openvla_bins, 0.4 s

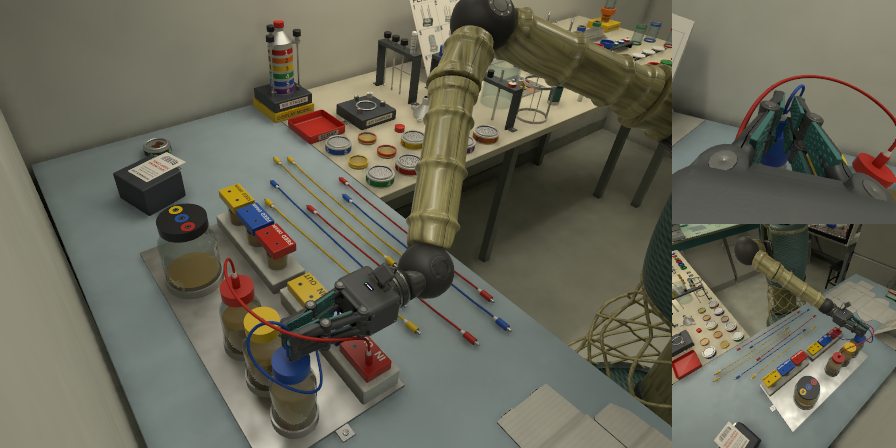R -52 150 676, -83 34 -45, -56 -54 63, 11. Camera 737, 1 -78 -63

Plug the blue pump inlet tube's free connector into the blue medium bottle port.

128 139 137 129 128 129 1
